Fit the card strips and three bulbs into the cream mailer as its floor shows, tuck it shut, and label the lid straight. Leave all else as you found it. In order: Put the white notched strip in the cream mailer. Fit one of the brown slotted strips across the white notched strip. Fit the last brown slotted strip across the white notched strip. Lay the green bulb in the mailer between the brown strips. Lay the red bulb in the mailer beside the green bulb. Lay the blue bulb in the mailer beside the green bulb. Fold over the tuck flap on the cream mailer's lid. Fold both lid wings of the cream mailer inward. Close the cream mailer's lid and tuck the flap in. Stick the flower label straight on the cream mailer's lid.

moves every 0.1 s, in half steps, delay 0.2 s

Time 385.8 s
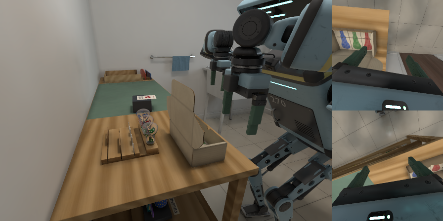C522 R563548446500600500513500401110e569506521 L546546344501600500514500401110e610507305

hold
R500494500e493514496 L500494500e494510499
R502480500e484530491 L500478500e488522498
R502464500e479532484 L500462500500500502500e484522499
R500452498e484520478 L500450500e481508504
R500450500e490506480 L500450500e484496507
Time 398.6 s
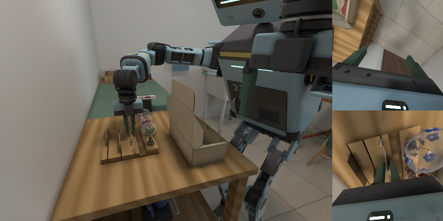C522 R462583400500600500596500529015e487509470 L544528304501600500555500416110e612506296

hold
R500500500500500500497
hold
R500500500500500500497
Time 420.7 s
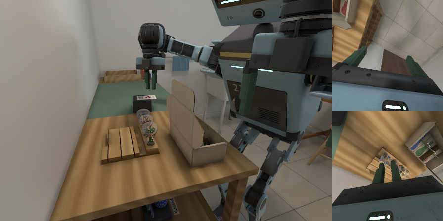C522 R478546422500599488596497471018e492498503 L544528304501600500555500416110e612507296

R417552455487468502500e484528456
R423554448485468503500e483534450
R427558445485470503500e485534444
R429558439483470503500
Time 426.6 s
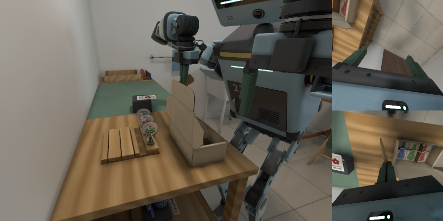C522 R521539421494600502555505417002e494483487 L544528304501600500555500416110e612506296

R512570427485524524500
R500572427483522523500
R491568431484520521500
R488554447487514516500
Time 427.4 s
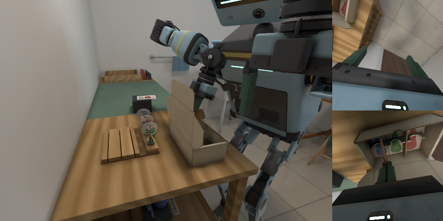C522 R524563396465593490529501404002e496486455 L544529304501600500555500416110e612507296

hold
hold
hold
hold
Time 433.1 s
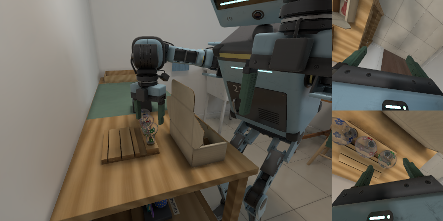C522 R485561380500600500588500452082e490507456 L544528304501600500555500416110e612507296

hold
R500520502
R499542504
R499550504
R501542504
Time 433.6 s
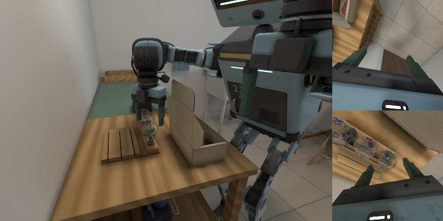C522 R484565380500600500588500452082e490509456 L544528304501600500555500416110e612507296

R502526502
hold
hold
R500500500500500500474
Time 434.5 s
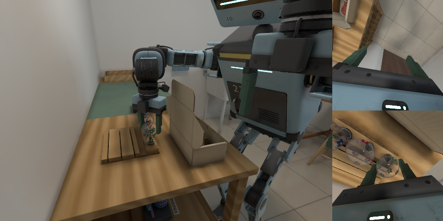C522 R485571381500600500588500452059e489512456 L544528304501600500555500416110e612507296

R501460496498502500497e502488502 L510498520500512510460e534482492
R507444485495504495500e505476495 L516494534499520516460e544482492
R511438476493504486500e507474487 L520492541498524520470e547488491
R514424460488506479500e510476482 L518486544500528522500e547496491
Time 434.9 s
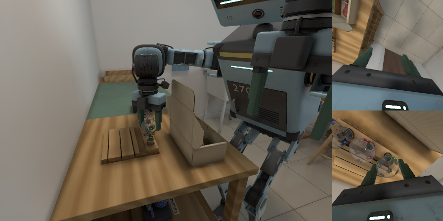C522 R484567380500600499588500452059e490510457 L545528306497600500551502414074e615505295

R518414451483506474500e511482476 L516480544500528522500e540496494
R519410447481506472500e514482472 L514474542498528522500e529500496
R522408449481504472500e514480468 L512466541498528522500e525500497
R526404452481502472500e519478467 L509462538498528522500e521496498
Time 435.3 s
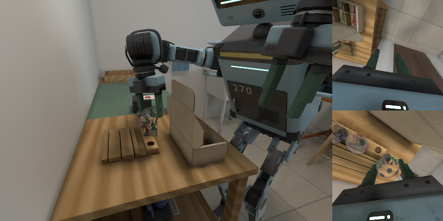C522 R487551372514599490584483449059e491505453 L548525315481598501532507406044e625503293

R531406455481500472500e520480463 L509458536498528522500e518492500
R539410457483496470500e524482462 L509456538496528520500
R549414461484494468500e524484462 L506454540496528520500
R562426463486492469500e523490468 L506460544496528522500
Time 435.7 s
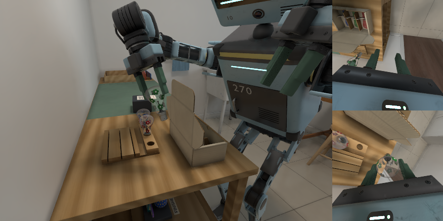C522 R493530362534591476577459452059e495501445 L551517324466594505510509401044e630503292

R576440468486490469500 L505470548496528522500
R589452473490486469500 L502484553496528520500e496514497
R598464479492484468500 L499498557496528518500e492514498
R601478485494484470500 L497508548497522514500
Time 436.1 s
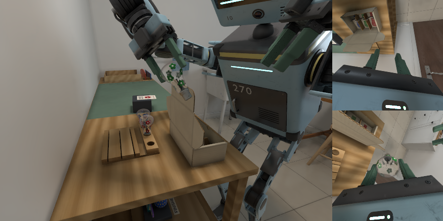C522 R508512353558575469566434464059e501499436 L552508335451587511486504401044e632502292

R598488491495486475500 L499510536498514510500
R578494495498490481500 L500508520499506506500
R554496496501492486500 L499502506500502502500
R525498497
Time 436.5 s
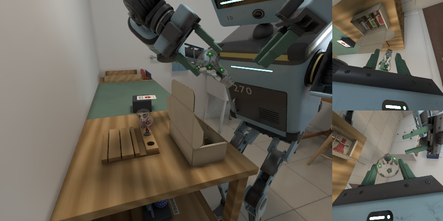C522 R529508350575561474555421473059e501505433 L552509344445582516472500404044e631504292

R506502499 L500500500
hold
hold
R500500500
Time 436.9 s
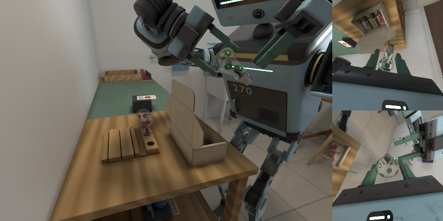C522 R534508350578558477552419474059e502506432 L552509345445582516471500404044e631504292

hold
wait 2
L492512500
L484524499
L478532500
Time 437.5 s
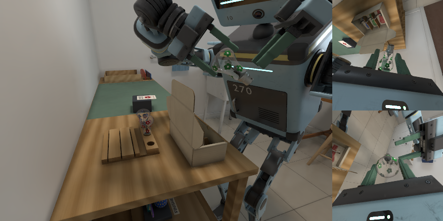C522 R534508350578558476552419474059e502506432 L551509345445582516471500404044e631505292

L476534499502500500500
L480530500
L486522499
L492512500
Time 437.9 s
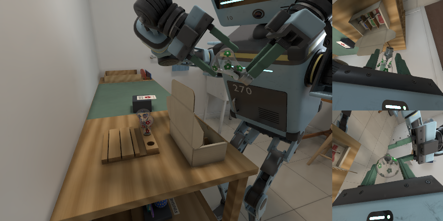C522 R534508350578558476552419474059e502506432 L547517345445582517471501404044e629508292

hold
hold
L500500500500498500479
hold
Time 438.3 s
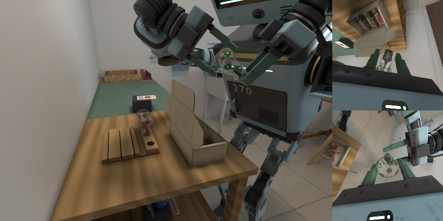C522 R534508350578558476552419474059e502506432 L545519345445582517471501404044e628509292

hold
hold
L500500500500500500497
hold
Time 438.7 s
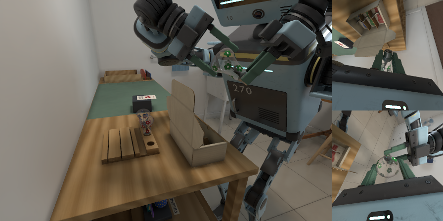C522 R534508350578558477552419475059e502506432 L545519345445582517472501404025e628509292

hold
R500500500500500500523
hold
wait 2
R489492502 L505508505
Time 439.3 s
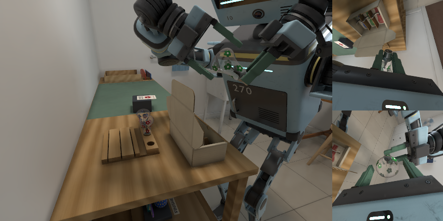C522 R534508350578558477552419475082e502506432 L545519345445582517472501404025e628509292

R470480508 L513522515500502498500
R444486517501498506500 L509536538500502492500
R420512525501494516500e503474505 L495544568499500485500e439490510
R407542528503492527500 L490544571500498480500
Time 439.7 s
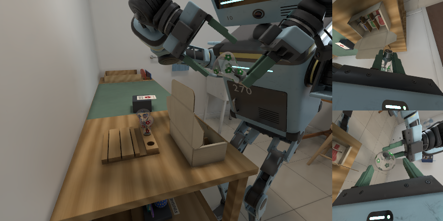C522 R528506351577559477554420475082e502504432 L547523348447583517471501404025e627510292

R405564528504490531500 L500536543500494471500
R411574527505490536500 L515528517496488467500
R415578530505490538500 L526526513496484467500
R417578539505488538500 L524532533496480471500
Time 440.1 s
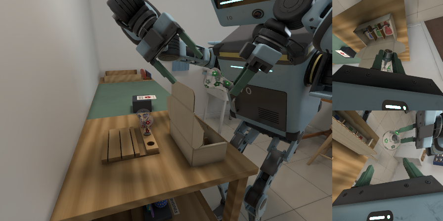C522 R510515357567573483569431477082e502501433 L546531359461591515475505403025e615508294

R424580546505488536500e473512535 L514540564495478475500
R434578556505490538500e462512556 L504550584496476477500
R444576568505490538500e456514577 L494554591496476481500
R454576577505488536500 L485558585497478485500
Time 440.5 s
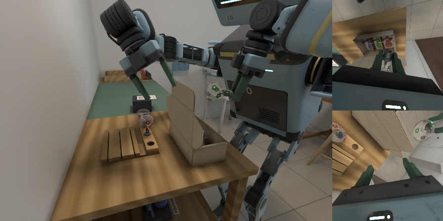C522 R492534367542590491588457482082e497504441 L550540371482598506494505400025e597503303

R463572582505488536500 L478562581499476485500e416506565
R469570584505490536500 L467570565499474485500
R471568584504490533500 L455574540499472485500
R477560573502490529500 L454568515498474487500
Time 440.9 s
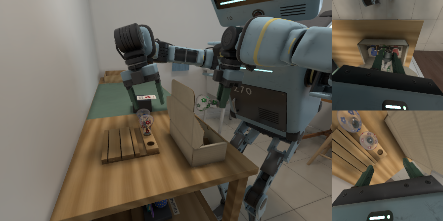C522 R484550385517599498598483488082e489508460 L545554388493600501513502401025e579505316

R484544552504494521500 L464550497500480492500
R492524529504496513500 L477530491501488496500
R498508512
R500500502
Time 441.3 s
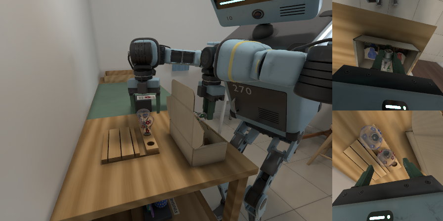C522 R480560397501600500600499493082e487511471 L538565389500600500527500404025e574511321

hold
L500500500
hold
R500500500
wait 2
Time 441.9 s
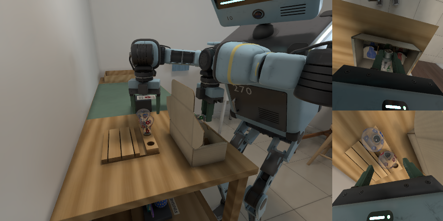C522 R480561397500600500600500493082e486511473 L538565389500600500528500404025e574512321

R500510500 L492522498500498500500
R500518500 L486546497
R498526500 L488560498500498502500
R500530500 L492562498
R500532500e500510502 L496554499
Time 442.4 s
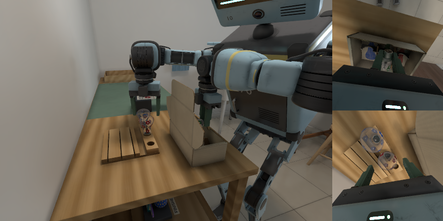C522 R480564397500600500600500493082e486513473 L535574388499600500529500404025e573517321

R500528498e500506500 L498542500
R500522500 L500536500
R500518500 L500532500
L500518500
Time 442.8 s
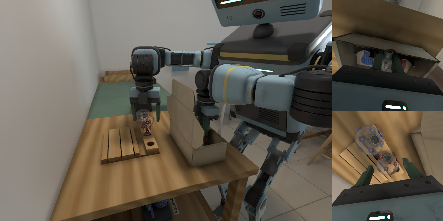C522 R480570397500600500600500493082e486515473 L535584388499600500529500404025e573522322

hold
R500500500500500500475 L500502500500500500509
hold
hold
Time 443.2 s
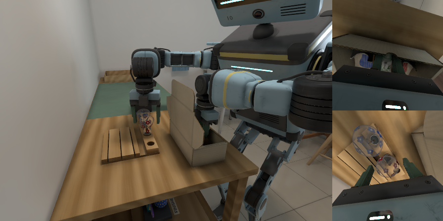C522 R480571397500600500600500493082e486516473 L535586388499600500529500404032e573524322

hold
R500496500500500500497 L500494500
R500478498 L502474500
R503456496498500500500 L502446498500500500510
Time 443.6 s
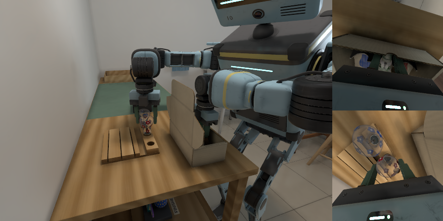C522 R480571397500600500600500493059e486516473 L535586388499600500529500404034e573524322

R510436492497502495500 L503418495499504504500
R515422487496506491500 L505404487500508510500
R518406481493508486500e504460489 L504404470500512518500e536440464
R520396482491508482500e506456491 L503412454499518524500
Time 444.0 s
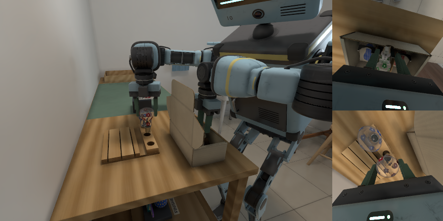C522 R481561396503600499600497492059e486512473 L535573388496600500527501404044e574518321

R517388485492508480500e509458487 L502416449498522530500
R514390489492508478500e509460485 L500420449500522531500
R516388489492506478500 L500420449500522531500
R522390484494506478500 L501420451500522531500
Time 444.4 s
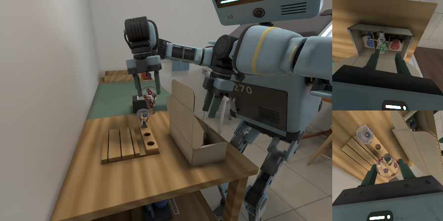C522 R485535392518598491597481486059e488501469 L536551377474597502511505401044e588505309

R532390474494506476500 L501414451500522533500
R542404461495506473500 L502418449500522531500
R556420446496506471500e526466442 L502418449500522531500
R568438434496506471500 L501418451500522531500
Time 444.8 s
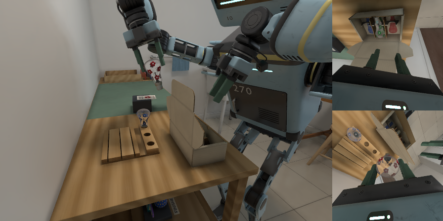C522 R490514388532594486593466484059e491495464 L536535367455589507495506400044e600503301

R576460423496506471500 L501420453498520530500
R579480418498504469500 L503424456498520528500e569502481
R579500418498504469500 L501438464500516522500
R576516423500504471500 L501458476501512516500
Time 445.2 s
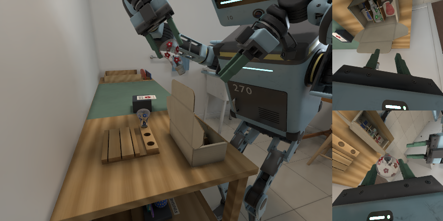C522 R507502371554582482580444481059e498491446 L537516356437576517476502403044e620503294

R558520442501504476500 L500480490
R536516462499502484500e509518473
R516510483498502491500e502504492
R505504495e498502498
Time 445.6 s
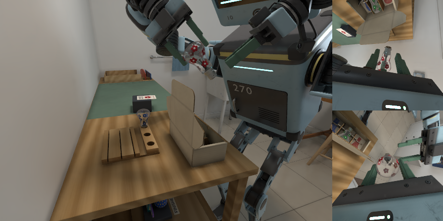C522 R520505358567572480569430479059e501497436 L537510352432571520471500404044e624504293

R500500500500500500500e500502498 L500500500
hold
hold
hold
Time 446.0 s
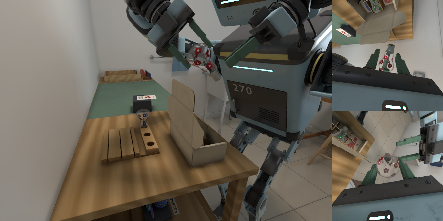C522 R520506357568571480568429479059e501497436 L537510352432571520471500404044e624504293

hold
L490510500
L480522500
L474528499
L474528499
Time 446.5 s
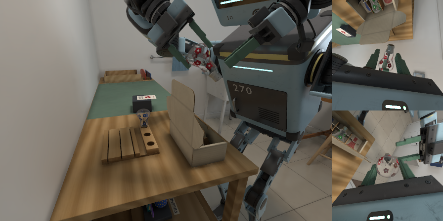C522 R520505357568571480568429479059e501497436 L536511352432571520471500404044e623505293

L476524499
L482520500
L490510500
hold
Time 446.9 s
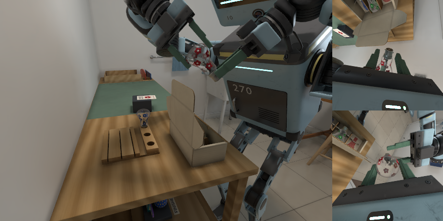C522 R520506357568571480568429479059e501497436 L530517352433571520471500404044e620507293

hold
L500500500502500500479
hold
hold
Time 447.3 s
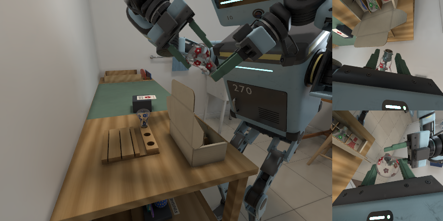C522 R520505357568571480568429479059e501497436 L529518352432571521471500404040e620508293

hold
hold
L500500500500500500497
hold
hold
R500500500500500500523
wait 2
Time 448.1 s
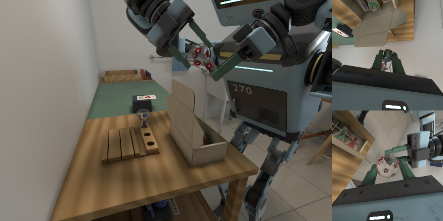C522 R520505357568571480568429479064e501497436 L529518352432571521471501404025e620508293

hold
R491490504 L510510500498498498500
R474472509 L527528497500496492500
R457476524501504504500 L542544496503494484500
